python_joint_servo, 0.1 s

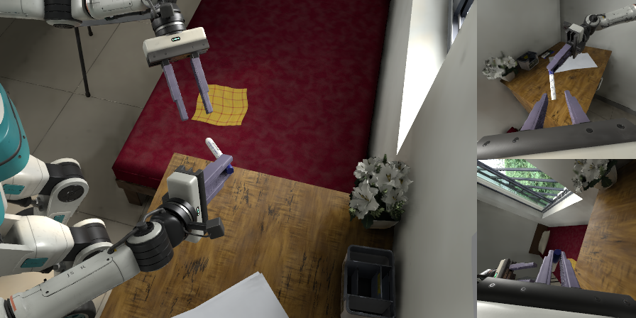R joints 100 106 -108 112 -38 31 12, 482 -400 168, 77 51 -37, -17 -39 -90, 17. L joints 70 -11 -48 59 -97 73 -39, 488 -257 186, -11 -81 -58, -99 10 5, 44. Torso joints 242. Camera 270 -845 908, 27 50 -82, 87 -49 -1
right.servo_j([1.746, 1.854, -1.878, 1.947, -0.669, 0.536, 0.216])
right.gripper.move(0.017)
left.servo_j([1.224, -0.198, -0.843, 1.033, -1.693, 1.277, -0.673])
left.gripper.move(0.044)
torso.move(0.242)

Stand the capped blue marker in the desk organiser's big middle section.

right.servo_j([1.641, 1.787, -1.678, 1.819, -0.892, 0.642, 0.395])
right.gripper.move(0.000)
left.servo_j([1.241, -0.178, -0.829, 1.049, -1.675, 1.302, -0.664])
